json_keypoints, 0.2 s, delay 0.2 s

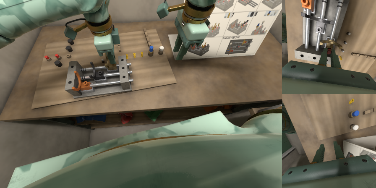R 414 -223 968, 0 1 -100, 99 -11 0, 30. L 480 21 932, 0 0 -100, 99 -11 0, 13. Base. Camera 165 -15 1253, 39 -10 -91, -25 -97 0
{"right": {"points": [414.0, -224.0, 1087.5, 389.4, -220.5, 967.5, 439.4, -226.0, 967.6]}, "left": {"points": [480.5, 21.0, 1052.5, 496.6, 19.2, 932.5, 464.2, 22.6, 932.5]}, "base": [0.0, 0.0, 0.000]}

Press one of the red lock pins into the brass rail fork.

{"right": {"points": [414.3, -223.9, 1087.4, 389.9, -220.4, 967.4, 439.9, -226.0, 967.5]}, "left": {"points": [481.0, 21.9, 1039.3, 491.0, 20.7, 919.3, 471.1, 22.8, 919.3]}}
